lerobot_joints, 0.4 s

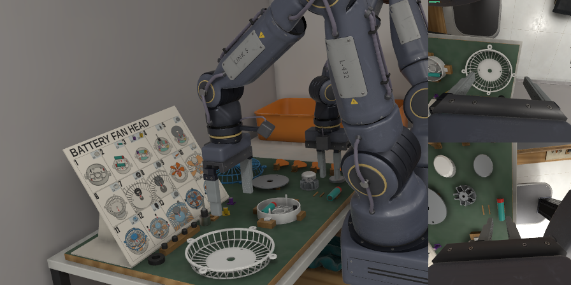R joints 5 22 15 134 -45 37 -43, 314 -177 88, 0 0 -100, -100 -2 0, 28. L joints -7 5 -9 122 -24 55 12, 340 258 186, 0 0 -100, 0 100 0, 110. Torso joints 519. Base. Camera -223 1109 590, 55 -79 -27, -83 -54 -11
{"right_j1.pos": 5.0, "right_j2.pos": 22.4, "right_j3.pos": 14.8, "right_j4.pos": 133.5, "right_j5.pos": -45.1, "right_j6.pos": 37.0, "right_j7.pos": -42.6, "right_grip.pos": 26, "left_j1.pos": -7.2, "left_j2.pos": 5.1, "left_j3.pos": -8.9, "left_j4.pos": 121.7, "left_j5.pos": -23.6, "left_j6.pos": 55.2, "left_j7.pos": 12.3, "left_grip.pos": 100, "t1.pos": 519.4, "forward.pos": 0.0, "left.pos": 0.0, "turn_left.pos": 0.0}

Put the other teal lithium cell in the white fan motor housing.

{"right_j1.pos": 5.8, "right_j2.pos": 23.4, "right_j3.pos": 12.8, "right_j4.pos": 135.0, "right_j5.pos": -48.1, "right_j6.pos": 34.4, "right_j7.pos": -41.7, "right_grip.pos": 26, "left_j1.pos": -7.2, "left_j2.pos": 5.1, "left_j3.pos": -8.9, "left_j4.pos": 121.7, "left_j5.pos": -23.7, "left_j6.pos": 55.2, "left_j7.pos": 12.4, "left_grip.pos": 100, "t1.pos": 519.4, "forward.pos": 0.0, "left.pos": -0.1, "turn_left.pos": 0.0}
